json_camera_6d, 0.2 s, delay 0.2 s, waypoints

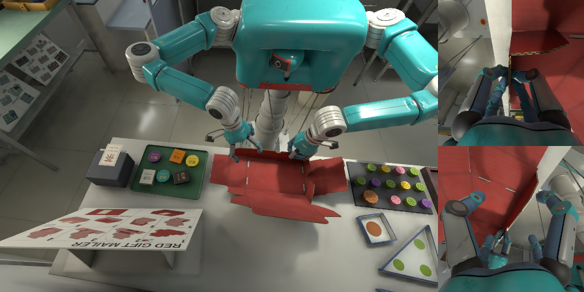R 88 1 718, 37 53 76, 49 -81 32, 100, tips 0 -57 123, 56 0 123, 0 56 123, -56 0 123. L 273 33 767, -16 46 87, 61 74 -28, 1, tips 0 5 122, 9 0 122, 0 -10 121, -5 0 123. Base. Camera 732, -4 -52 -85
{"right": {"position": [0.088, 0.001, 0.718], "rotation": [-0.785, -0.259, 0.563, 0.494, -0.810, 0.316], "gripper": 0.100, "thumb": [0.000, -0.057, 0.123], "index": [0.056, 0.000, 0.123], "middle": [0.000, 0.056, 0.123], "ring": [-0.056, 0.000, 0.123]}, "left": {"position": [0.273, 0.033, 0.767], "rotation": [0.777, -0.483, 0.404, 0.608, 0.743, -0.281], "gripper": 0.001, "thumb": [0.000, 0.005, 0.122], "index": [0.009, 0.000, 0.122], "middle": [0.000, -0.010, 0.121], "ring": [-0.005, 0.000, 0.123]}, "base": [0.000, 0.000, 0.000]}

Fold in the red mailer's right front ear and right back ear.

{"right": {"position": [0.033, 0.041, 0.714], "rotation": [-0.734, 0.177, 0.655, 0.167, -0.889, 0.426], "gripper": 0.100, "thumb": [0.000, -0.057, 0.123], "index": [0.056, 0.000, 0.123], "middle": [0.000, 0.056, 0.123], "ring": [-0.057, 0.000, 0.123]}, "left": {"position": [0.274, 0.034, 0.770], "rotation": [0.777, -0.484, 0.403, 0.607, 0.745, -0.275], "gripper": 0.000, "thumb": [0.000, -0.021, 0.098], "index": [-0.027, 0.000, 0.087], "middle": [-0.001, 0.025, 0.087], "ring": [0.035, 0.000, 0.078]}, "base": [0.001, 0.000, -0.001]}
